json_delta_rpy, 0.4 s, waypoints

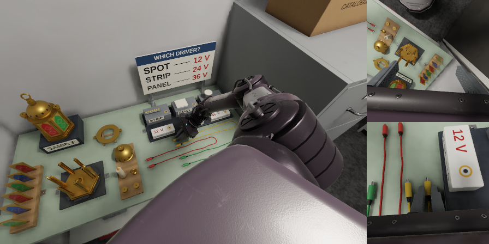R 439 -415 16, 32 58 -75, 88 -48 0, 11. L 470 181 537, 0 0 -100, 0 100 0, 110. Base. Head -50 53. Camera 102 -58 817, 38 -46 -80, -77 -64 0

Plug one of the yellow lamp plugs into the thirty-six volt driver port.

{"right": {"position": {"x": 0.6, "y": -0.2, "z": 5.7}, "rotation": {"roll": -0.2, "pitch": 0.2, "yaw": 0.0}, "grip": 0.00}, "left": {"position": {"x": 0.5, "y": 0.0, "z": -0.1}}}
